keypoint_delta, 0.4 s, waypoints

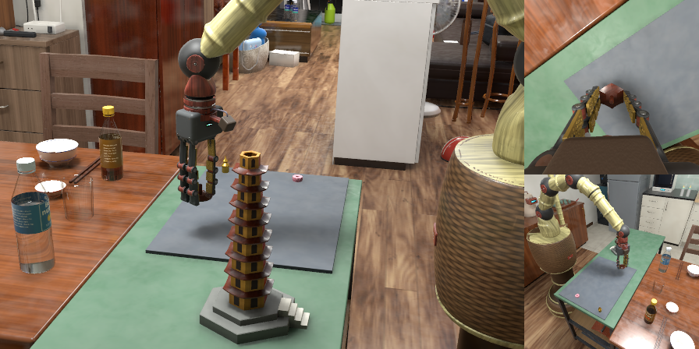R -118 545 1295, -1 100 1, 64 0 77, 48. Base. Camera 649, 1 37 93, 100 -2 0

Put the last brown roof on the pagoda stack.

R537405391508500504498499492 B500500500
